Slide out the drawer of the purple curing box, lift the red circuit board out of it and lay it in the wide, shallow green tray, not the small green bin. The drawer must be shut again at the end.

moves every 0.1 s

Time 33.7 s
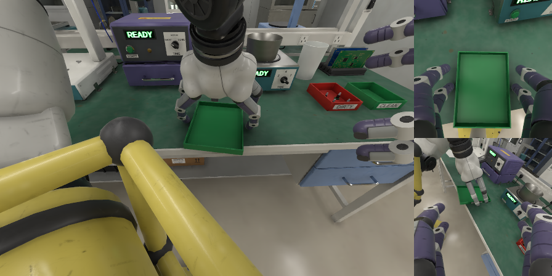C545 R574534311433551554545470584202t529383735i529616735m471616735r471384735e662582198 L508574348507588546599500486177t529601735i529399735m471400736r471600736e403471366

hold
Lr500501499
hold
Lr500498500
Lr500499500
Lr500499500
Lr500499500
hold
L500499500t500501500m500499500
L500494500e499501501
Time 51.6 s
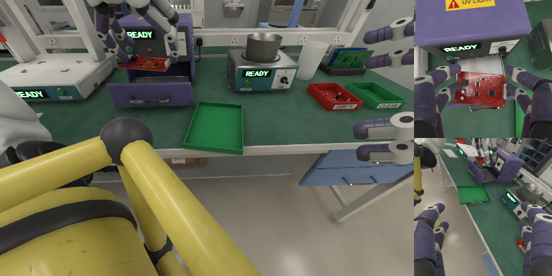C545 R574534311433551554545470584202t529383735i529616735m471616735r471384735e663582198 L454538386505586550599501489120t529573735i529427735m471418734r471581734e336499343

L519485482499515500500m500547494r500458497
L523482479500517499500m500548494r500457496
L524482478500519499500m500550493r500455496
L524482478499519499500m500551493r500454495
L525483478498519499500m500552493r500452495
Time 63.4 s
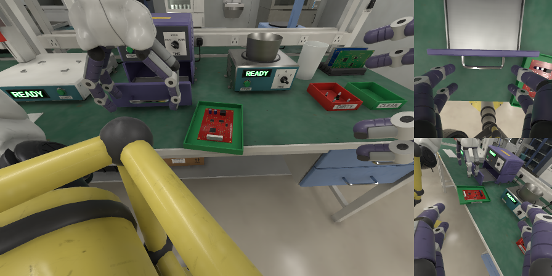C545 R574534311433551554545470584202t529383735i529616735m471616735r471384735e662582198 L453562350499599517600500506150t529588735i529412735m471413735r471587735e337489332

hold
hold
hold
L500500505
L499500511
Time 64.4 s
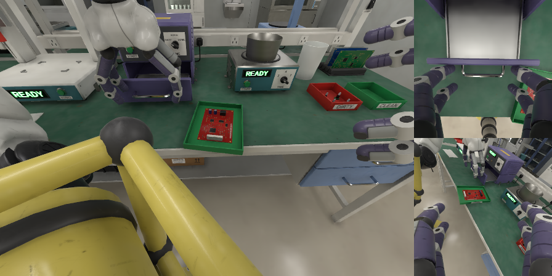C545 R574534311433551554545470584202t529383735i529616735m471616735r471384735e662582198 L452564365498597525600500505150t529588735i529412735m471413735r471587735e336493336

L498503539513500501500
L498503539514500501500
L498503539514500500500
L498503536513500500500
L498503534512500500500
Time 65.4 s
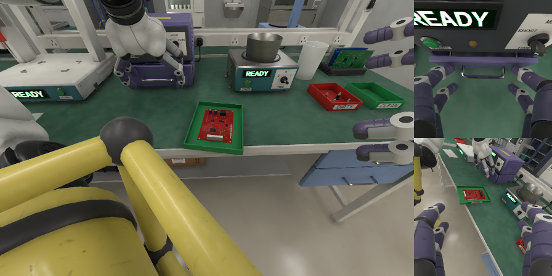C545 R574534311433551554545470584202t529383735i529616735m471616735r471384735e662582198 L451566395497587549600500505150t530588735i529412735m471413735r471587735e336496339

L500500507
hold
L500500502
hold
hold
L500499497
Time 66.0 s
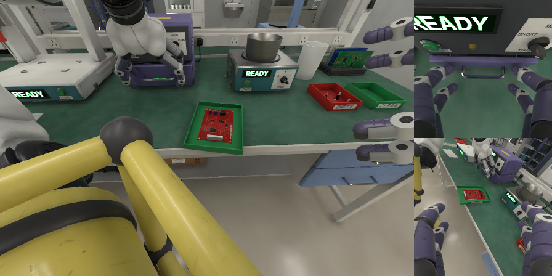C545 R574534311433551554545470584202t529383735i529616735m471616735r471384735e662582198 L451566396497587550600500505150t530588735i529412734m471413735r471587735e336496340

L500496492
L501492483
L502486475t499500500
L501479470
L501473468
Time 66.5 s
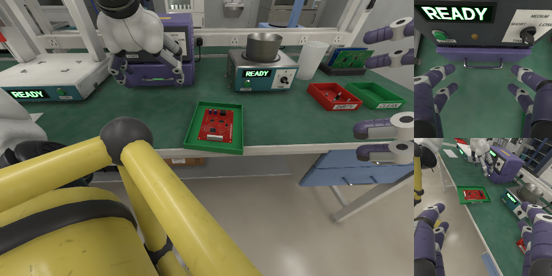C545 R574534311433551554545470584202t529383735i529616735m471616735r471384735e662582198 L451560386497586551600500506150t529588735i529412734m471413735r471587735e336491334

L501472470
L502475474
L502483482
L501490489
L500496495
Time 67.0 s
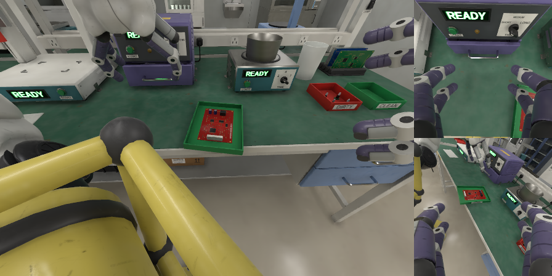C545 R574534311433551554545470584202t529383735i529616735m471616735r471384735e662582198 L452549374497586551600500506150t529588735i529412734m471413735r471587735e337485326

hold
hold
hold
hold
hold
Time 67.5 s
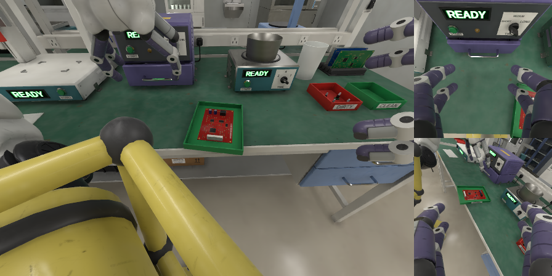C545 R574534311433551554545470584202t529383735i529616735m471616735r471384735e663582198 L452548373497587550600500506150t529588735i529412734m471413735r471587735e337485326

hold
hold
hold
hold
hold
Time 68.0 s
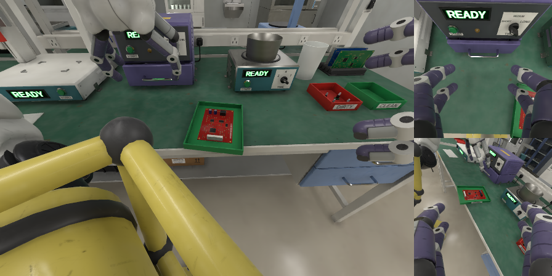C545 R574534311433551554545470584202t529383735i529616735m471616735r471384735e663582198 L452548373497587550600500506150t529588735i529412734m471413735r471587735e337485326

done
